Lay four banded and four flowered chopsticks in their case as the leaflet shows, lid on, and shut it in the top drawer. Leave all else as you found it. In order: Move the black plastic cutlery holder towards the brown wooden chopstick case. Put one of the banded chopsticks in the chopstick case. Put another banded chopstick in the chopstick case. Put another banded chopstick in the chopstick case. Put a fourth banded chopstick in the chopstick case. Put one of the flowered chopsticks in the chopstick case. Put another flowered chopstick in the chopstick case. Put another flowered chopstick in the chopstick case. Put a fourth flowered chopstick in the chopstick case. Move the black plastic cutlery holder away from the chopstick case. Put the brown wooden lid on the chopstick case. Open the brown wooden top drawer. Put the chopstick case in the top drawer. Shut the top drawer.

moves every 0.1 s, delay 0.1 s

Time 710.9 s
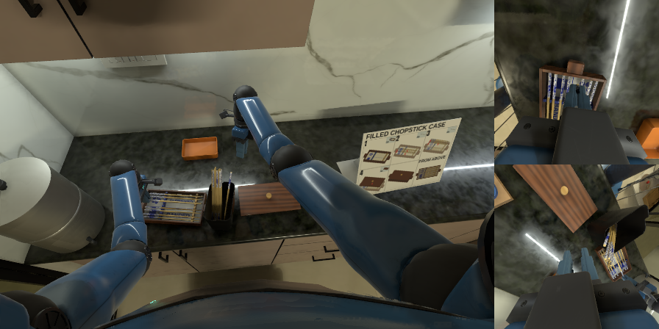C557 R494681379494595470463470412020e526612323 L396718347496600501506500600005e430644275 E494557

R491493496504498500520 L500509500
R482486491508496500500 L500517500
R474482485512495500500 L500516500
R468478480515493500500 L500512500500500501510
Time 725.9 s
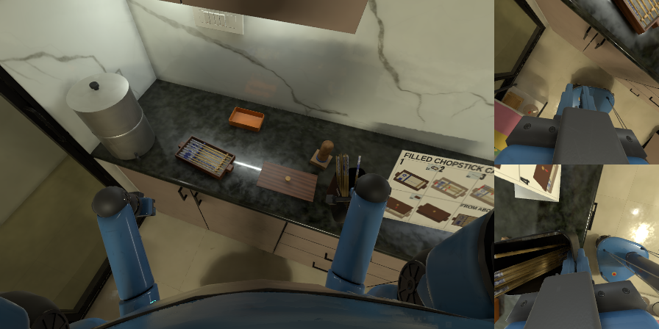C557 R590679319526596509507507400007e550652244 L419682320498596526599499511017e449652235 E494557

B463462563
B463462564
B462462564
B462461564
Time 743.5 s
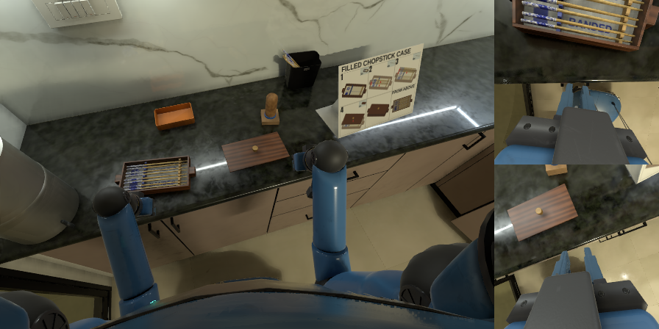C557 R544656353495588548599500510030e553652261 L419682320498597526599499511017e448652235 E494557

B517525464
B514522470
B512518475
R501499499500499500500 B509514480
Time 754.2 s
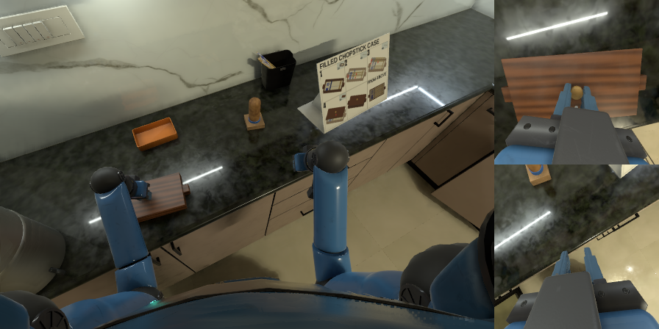C557 R545658352494588548600502508030e553652259 L409686337499597526600500506023e441652251 E494557

R534535488498518515500 L500475500
R539539492498520517500 L500464501502500501500
R541540498498520517500 L500459501503500501500
R542539506497520517500 L500463501504499501500
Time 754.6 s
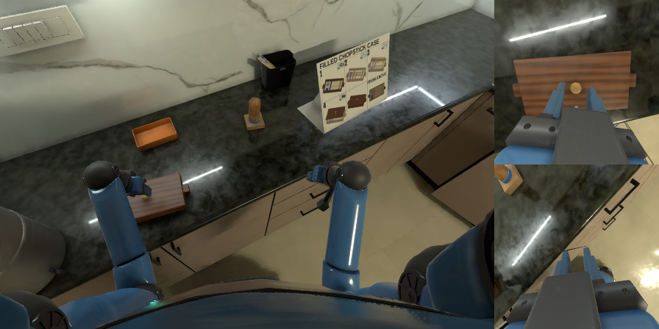C557 R559673348486587547595524483027e552652248 L409676337498596527600501506045e440651254 E494557

R542538512497520517500 L500471501504499502500
R542536518498519515500 L500485501
R542535522498518514500 L500495501501500500500
R541533526498517514500
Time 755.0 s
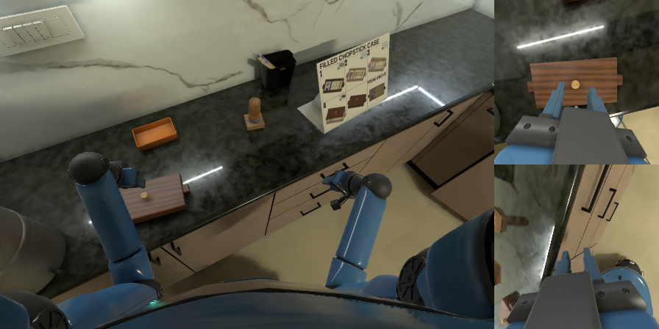C557 R578690353478584549576546455027e554652254 L409664337495595532600503507045e439651256 E494557

R540531530498516514500
R538529533498516513500
R535526533498514511500
R528520527499511508500
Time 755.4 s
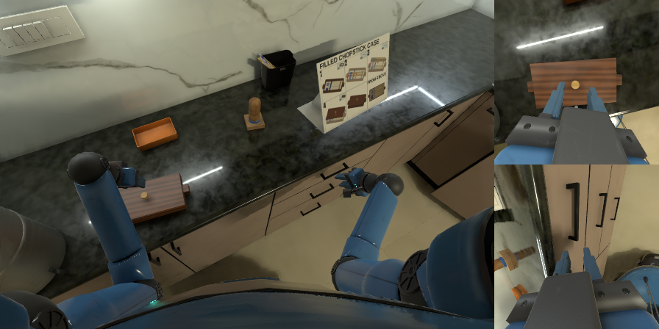C557 R595705366472580553550559437027e566650270 L409664337496594533600502507045e439651256 E494557

R520513520499508505500
R510506510499504502500
hold
hold
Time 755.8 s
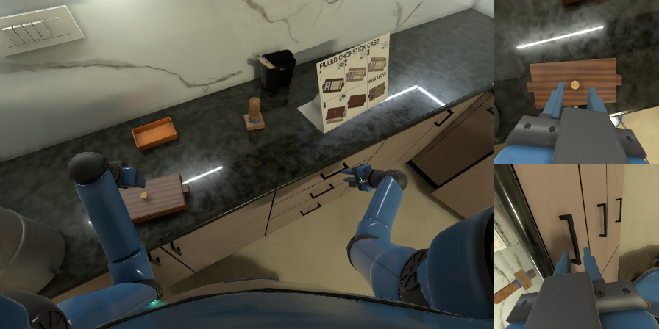C557 R604712375471579555536562430027e574645281 L409664337496594533600502507045e439651256 E494557

hold
R500499501 L500500500
hold
hold
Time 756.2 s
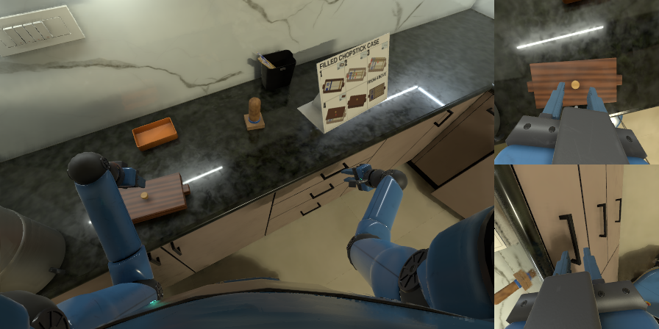C557 R605711375472579555536561430027e575645281 L409664337496594533600502507045e439651256 E494557

hold
R497507505
R495514511
R494519514500500501500
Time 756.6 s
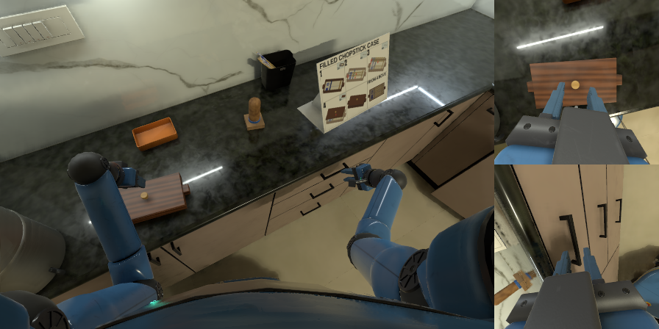C557 R604713376472579555537561430027e575645282 L409664337496594533600502507045e439651256 E494557

R494520515
R494517513
R496512509
R496510507
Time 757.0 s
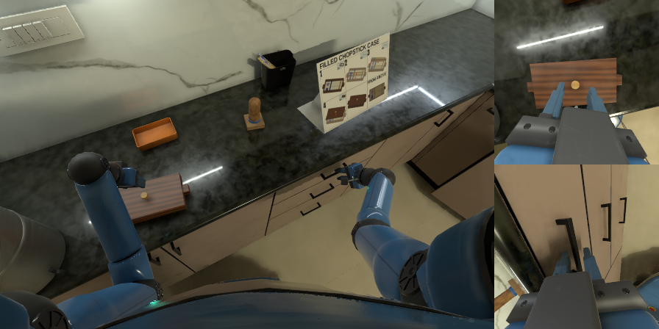C557 R601721382471579554536562430027e578640290 L409664337496594533600502507045e439651256 E494557

R497508506
R498505503
hold
hold
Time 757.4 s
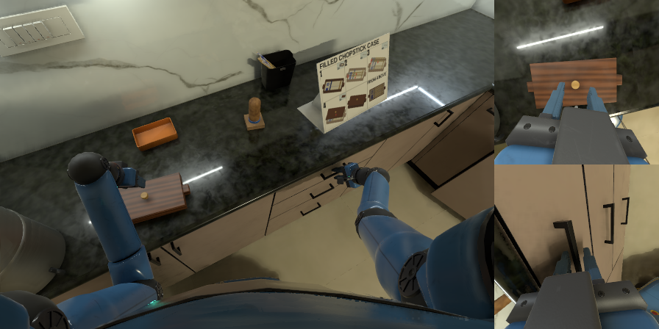C557 R600725385471579555536562430027e580637295 L409664337496594533600502507045e439651256 E494557

R501499500500500500473
hold
R500499500
hold
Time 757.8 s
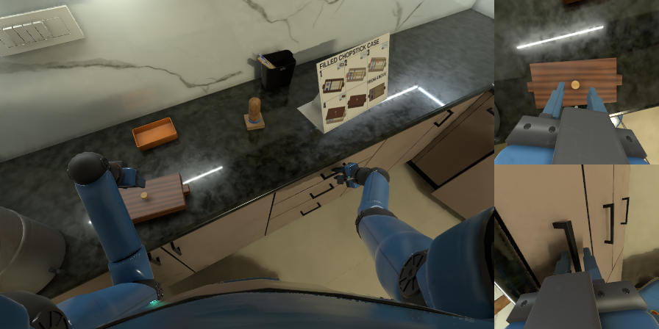C557 R600725385471579555536562430025e580637295 L409664337496594533600502507045e439651256 E494557

hold
hold
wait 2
R504501491500501500500
R509502482
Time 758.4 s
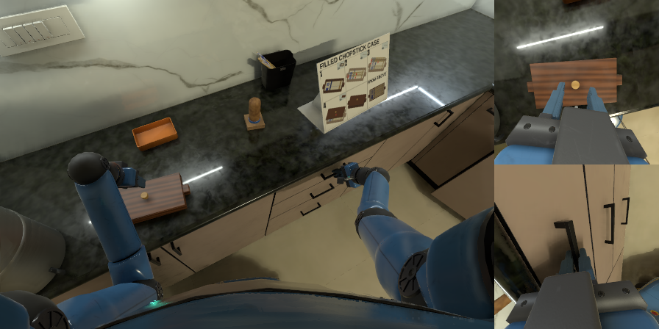C557 R600724385471579555536562430013e580637295 L409664337496594533600502507045e439651256 E494557

R514502471
R518502461
R522502453
R523502452
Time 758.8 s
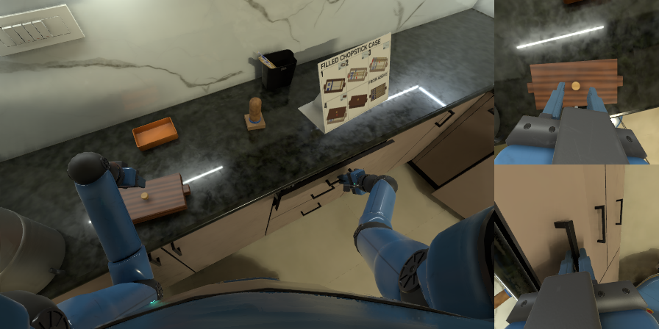C557 R606724374471578555536562430013e579642284 L409664337496595532600502507045e440651255 E494557

R523502453
R522502454
R522502455
R522502454
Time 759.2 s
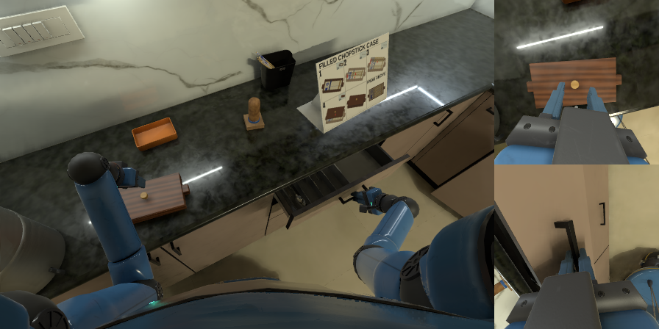C557 R616724354472578555536562430013e577647273 L409664337496594533600502507045e439651256 E494557

R523502452499501500500
R523502451
R523502452
R522502453
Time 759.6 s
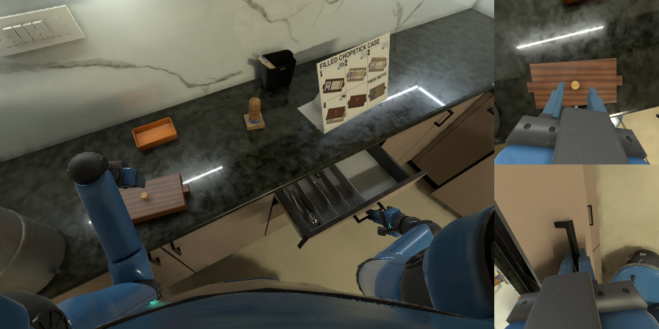C557 R627724333472579555536562430013e578648266 L409664337496594533600502507045e439651256 E494557

R522502453
R522502452
R522502451
R522502452
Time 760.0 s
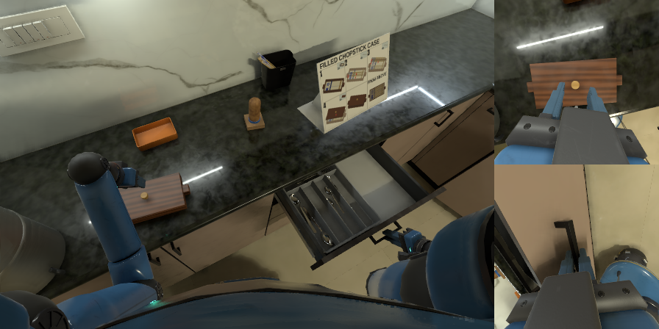C557 R637724313472578555536562430013e583647260 L409664337496594533600502507045e439651256 E494557

R520502455
R518502460
R513502469
R509502477
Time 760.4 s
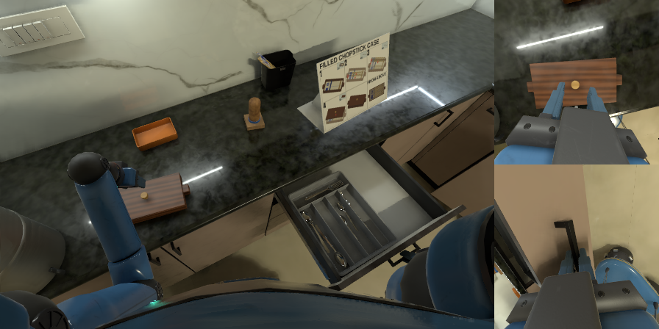C557 R647724294472578556536562430013e591644256 L409664337496594533600502507045e439651256 E494557

R506502482
R505502484499500501515
R502502489
hold
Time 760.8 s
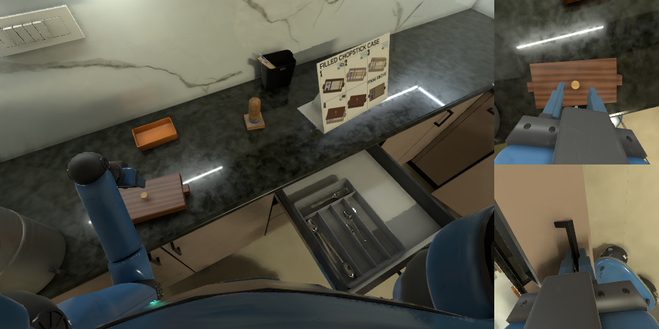C557 R651724286472578556536562430013e597641253 L409664337496594533600502507045e439651256 E494557

hold
hold
hold
hold
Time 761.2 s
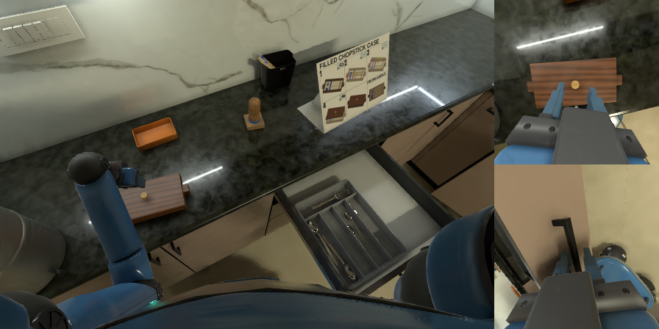C557 R651725285472579555536562430028e597641253 L409664337496594533600502507045e439651256 E494557

hold
R505489493 L495501499500494500510
R509476487 L490503498500487500500
R508464486500501499500 L485506496500480499500
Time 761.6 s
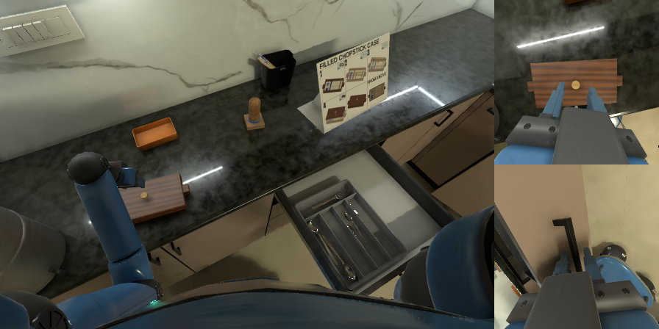C557 R652723284472579555536562430028e596641252 L408664337495594532599502510045e439651256 E494557

R505454490 L481507494499475498500
R499447498500501498500 L478508494499472498500
R492446507500501497527 L477508494499470499500
R477457521499502497500 L478508494499470499500
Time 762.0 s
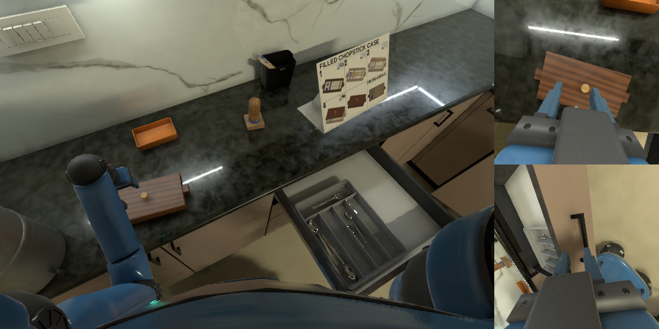C557 R654703280475580555536560429028e590645251 L400667335486595528589500545055e439651256 E494557

R464468533498504496500 L478507494500470499500
R455477539497503496500 L478508493500470499500
R453481540497502498500 L479508493499470498500
R452482540498501500500 L479508493499470498500
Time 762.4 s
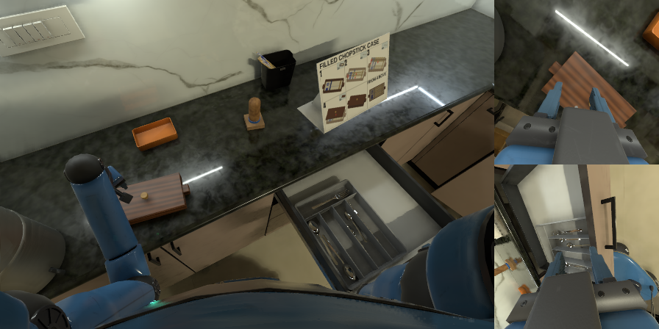C557 R640688292483583552537555425055e571650254 L390671332477595518559499581055e437650258 E494557

R452483540498500500500 L479508493499471499500
R452483541497500500500 L480507492499471499500
R452483541496500500500 L480507493500470498500
R452483540497501500500 L481508493500471498500
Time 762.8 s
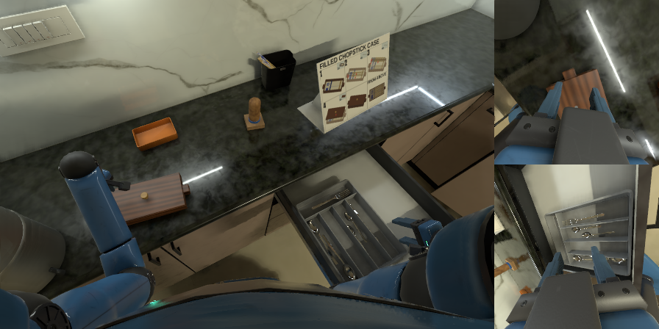C557 R619680309485586548536550421055e557652254 L381674329474596505516499599055e433649262 E494557

R452482540497501499500 L482507493499473499500
R452482540497501499500 L486505495499478499500
R452483540497501499500 L491503497500485499500
R450485537497501499500 L496501498500493500500
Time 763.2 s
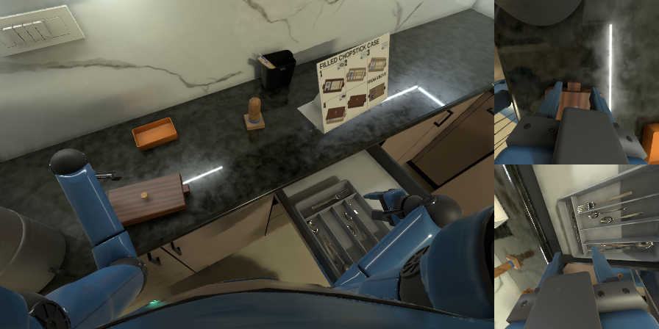C557 R598672327487590542536544418055e552652252 L373678326477597494476500597055e429647266 E494557

R447488533497502499500 L499500499
R442494522496501499500
R437500512495501499500 L500500500500500500500
R435504507495501499500
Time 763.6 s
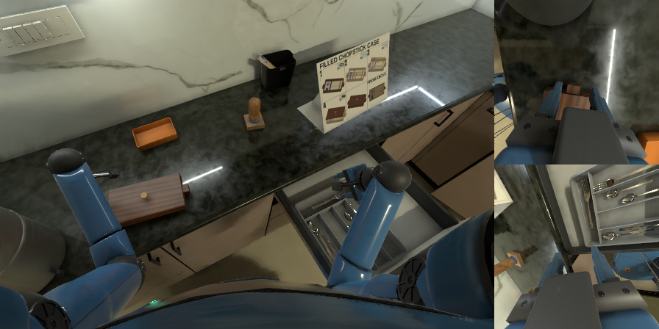C557 R574668340491593537535538414055e553652254 L372678325477597492470500595055e428647267 E494557

R435506505495500500500
R435506505495500500500
R434506505496501500500
R434506505496501500500
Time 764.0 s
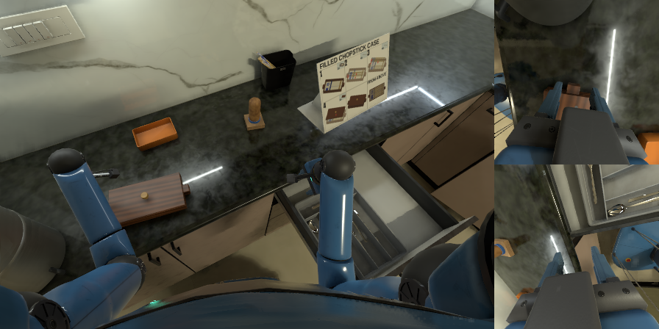C557 R546670343494595529534530411055e553652256 L372678325477597492469500595055e428647267 E494557

R435506504496500501500
R434506504496500501500
R434506504496500501500
R434506504496500501500
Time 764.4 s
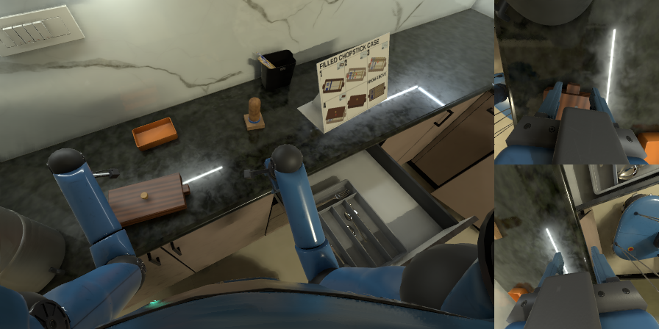C557 R517672344495597524533524409055e548651265 L372678325477597492469500595055e428647267 E494557

R434506504495501500500
R434505504494501499500
R434505504493500499500
R435506504492500499500
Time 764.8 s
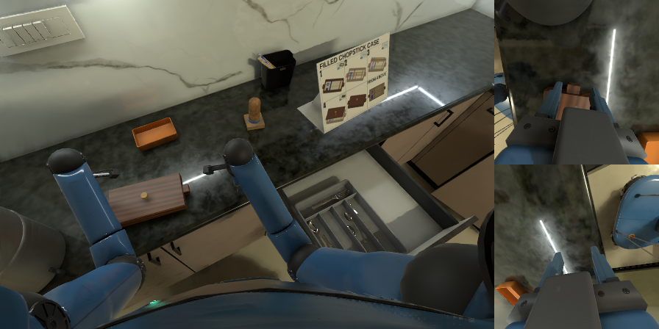C557 R489675346497599516532516407055e535647277 L372678325477597492469500595055e428647267 E494557

R435506503493501499500
R435505503494501499500
R439504503494501499500
R450503502495501500500
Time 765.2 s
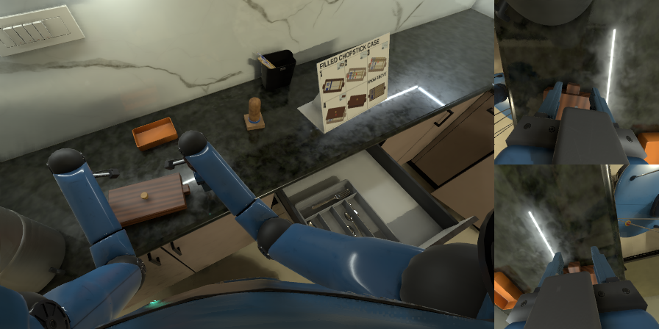C557 R460678347500600505531505405055e516636289 L372678325477597492469500595055e428647267 E494557

R463502501497500501500
R480501500
hold
hold
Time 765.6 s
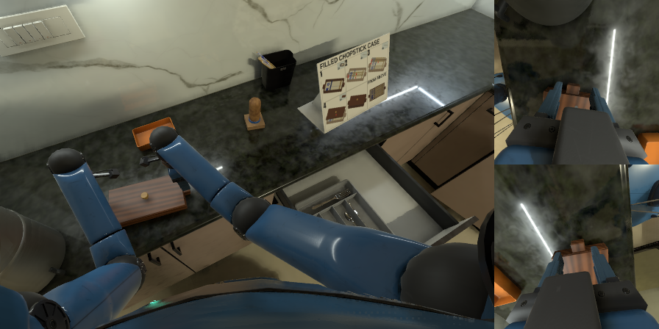C557 R444679348501600500530500405055e504625295 L372678325477597492469500595055e429647267 E494557

hold
R499500500500500500500
R499500500
hold
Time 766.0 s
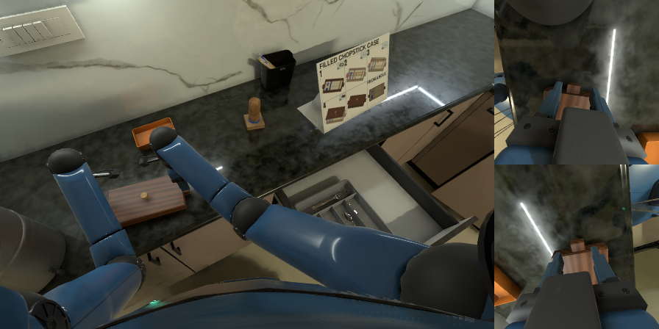C557 R444679348500600500531500405055e504625296 L372678325477597492469500595055e428647267 E494557

hold
R500512499 L500512498
R500525498 L500525497
R500529498 L500528497
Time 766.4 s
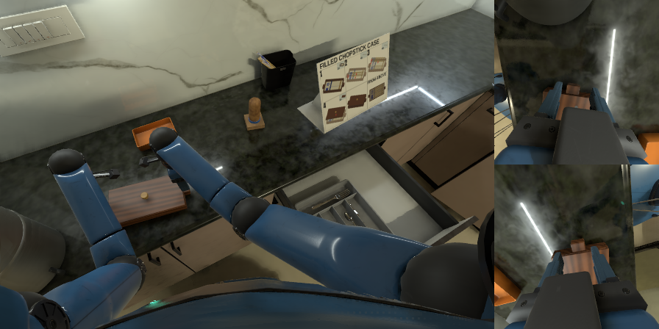C557 R444681348500600500531500405055e504625295 L372680325477597492469500595055e428647266 E494557

R499526499 L500525499501500500500
R499523500 L500524500
R500520500 L500521500
R500512500 L500512499
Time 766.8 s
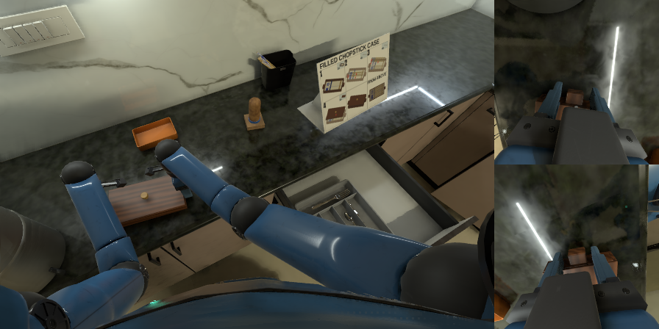C557 R444693348501600500531500405055e503624296 L372692324477597493469500595055e430648264 E494557

hold
hold
R501499499500499500460 L501499500500500500460
R501499499499499500460 L501499500500500500460
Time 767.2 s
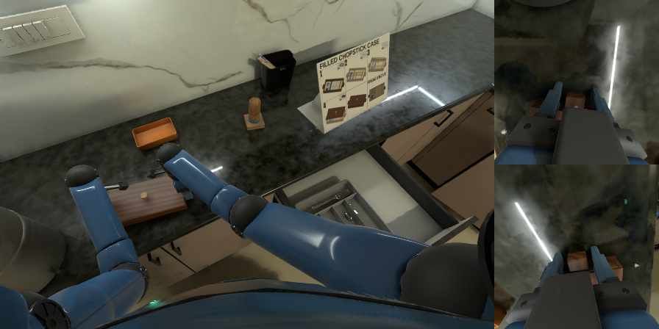C557 R444696348500600500531500405055e503623296 L372695324477597493469500595055e431648263 E494557

R500500500500500500460 L500499500500500500460
hold
L500500500500500500460
R500499500500500500460 L500500500500500500490
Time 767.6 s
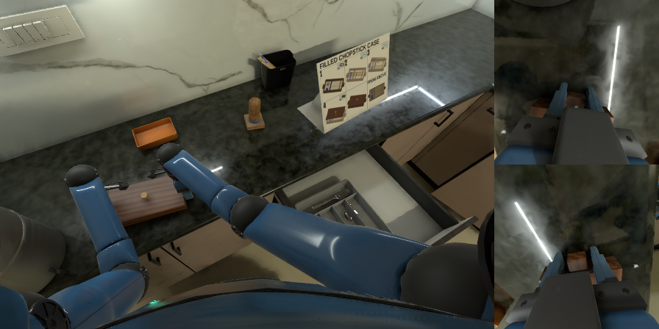C557 R444696348500600500531500405045e503624296 L372695324477597493469500595034e431648263 E494557

R500500500500500500466 L500500500500500500490
L500500500500500500490
hold
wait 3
R500490500500500501500 L500490500
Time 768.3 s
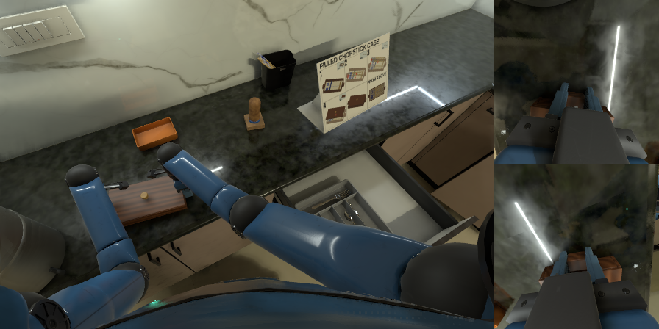C557 R444696348500600500531500405034e503623296 L372695324477597493469500595034e430648263 E494557

R500480500500501501500 L500480500500500501500
R502475499500502501500 L501475503500501501500
R505475496500505501500 L502476508499504500500
R509481492500510501500 L504482516499509500500
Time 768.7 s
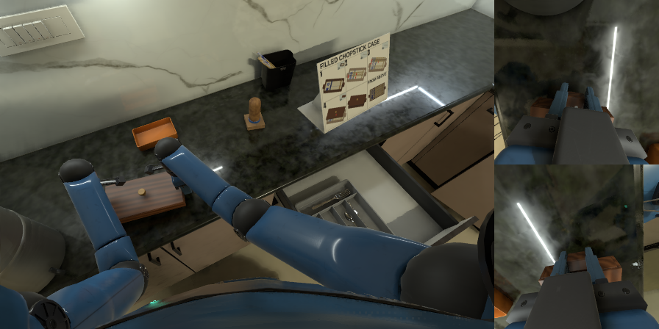C557 R445688347500600500529500404034e505625295 L373687325477597494471499596034e430648264 E494557

R513489490500513500500 L506491523499513500500
R513495489500515500500 L508496527500515500500
R512497489500515501500 L509498527500515500500
R511497489500514501500 L510498525500514500500
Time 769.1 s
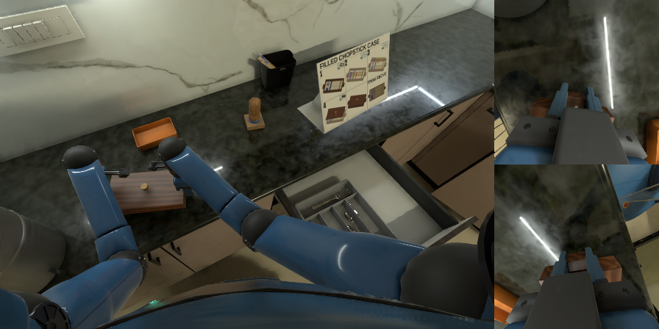C557 R450684342500600500509500400034e509631291 L375683336476597498491500600034e429646269 E494557

R508497491500511500500 L509498520500511500500
R504498495500506500500 L505498511500506500500
hold
hold
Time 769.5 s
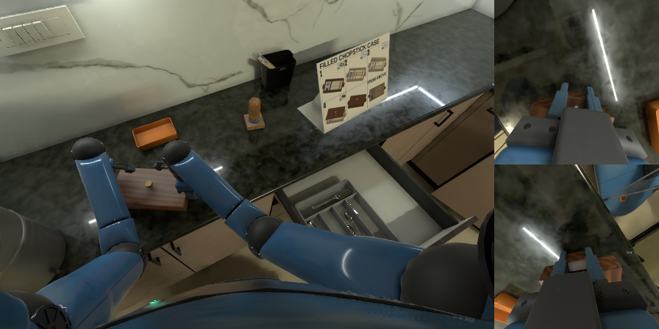C557 R453684340500600500495500400034e513635288 L378683343476597501505500600034e428644274 E494557

hold
R500499499 L501498500
L501498500
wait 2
B499498500
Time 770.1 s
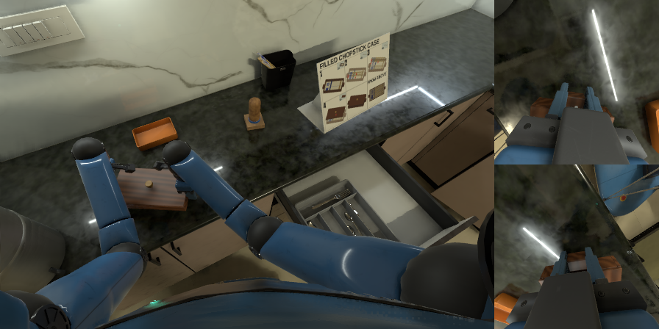C557 R453684340500600500495500400033e513635288 L378683343476597501505500600034e428644274 E494557

B497493498
B493485496
B490476494
B487469493
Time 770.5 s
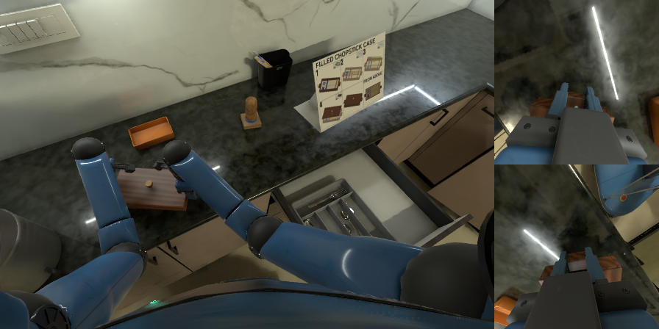C557 R454684339500600499495499400033e513635288 L379684343476597501505500600034e429644274 E494557

B484463491
B481458489
B479454488
B478451488
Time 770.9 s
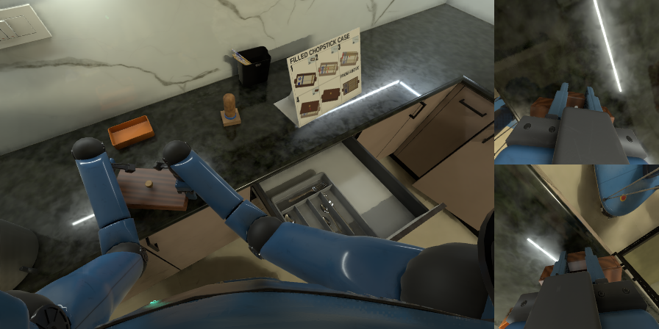C557 R453684339500600500495500400033e510635288 L378683343476597501505500600034e426644274 E494557

B477448488
B477448487
B477449487
B478451488
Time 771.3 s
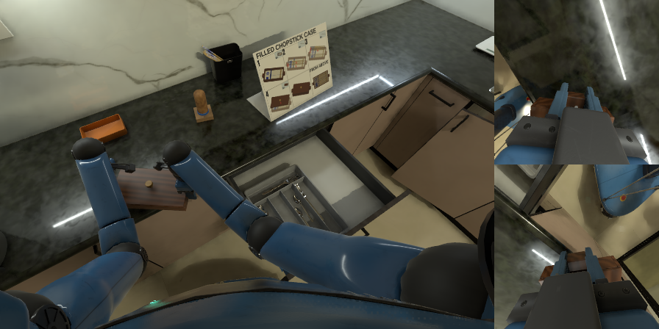C557 R453684340500600500495500400033e509635289 L378683343476597501505500600034e425644274 E494557

R499499499500500500500 L499499500500500500500 B479453488
L499500500 B481457489
B483463491
B486469492
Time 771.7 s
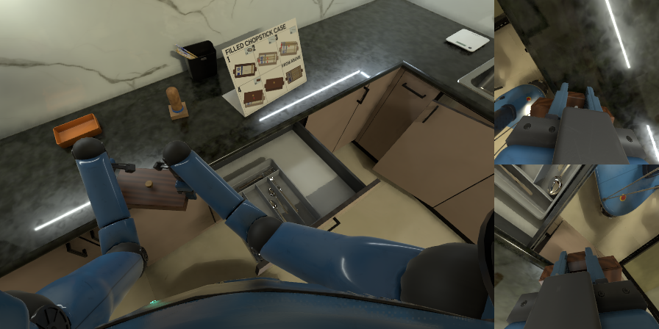C557 R453684340499600500495500400033e510635288 L377683343476597501505500600034e426644275 E494557

B489475494
B493484496
L498500500 B497492498
B500494495
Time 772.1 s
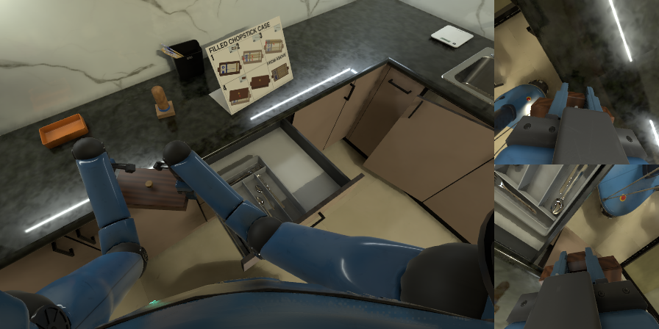C557 R452684340499600500495500400033e511635288 L377683344475597501505500600034e427644274 E494557

B502485484
B503471469
R506499501500500501500 B503457455
B503448446
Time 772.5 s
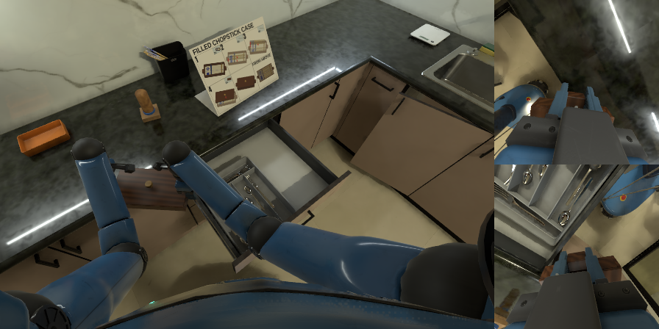C557 R455684340501600500495500400033e513635288 L379684343477597501505500600034e429644273 E494557

B504444442
B504447444
R497498498 B503454451
B502466462
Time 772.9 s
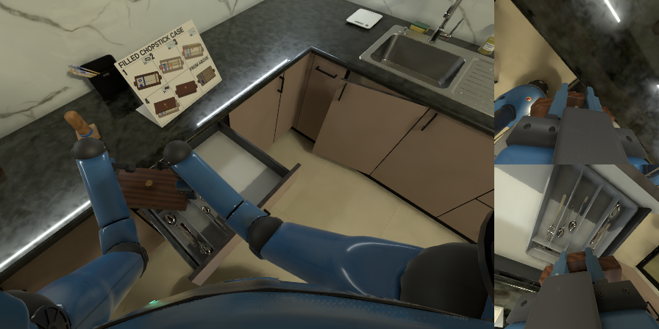C557 R452684339499600499495499400033e507635286 L377682343475597501505501600034e423644271 E494557

B501480477
B502493490
B506498492
B512496485
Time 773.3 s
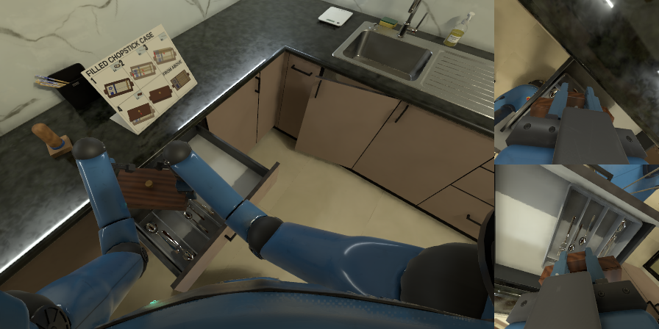C557 R452684340499600500495500400033e512635288 L377682344475597501505500600034e427644274 E494557

B519492476
B525489468
B529487463
B530486460
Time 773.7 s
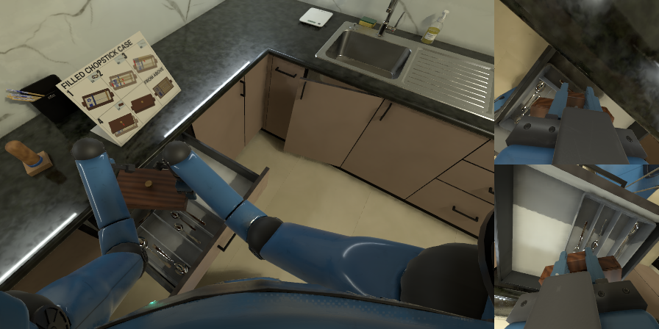C557 R453684340500600500495500400033e512635286 L378683343476597501505500600034e428644271 E494557

B530486460
B528488462
B525490466
B521491472
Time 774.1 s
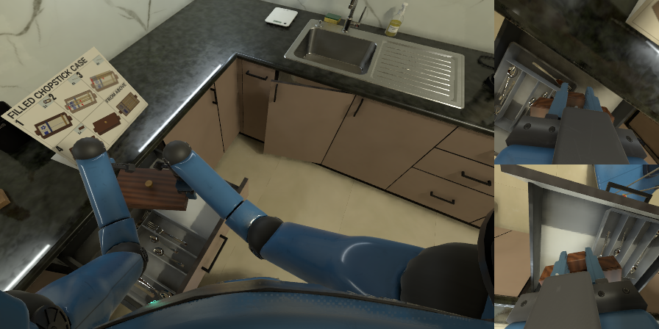C557 R453684339499600499495499400033e512635286 L378683343476597501505500600034e428644271 E494557

B515493480
B508497489
hold
hold
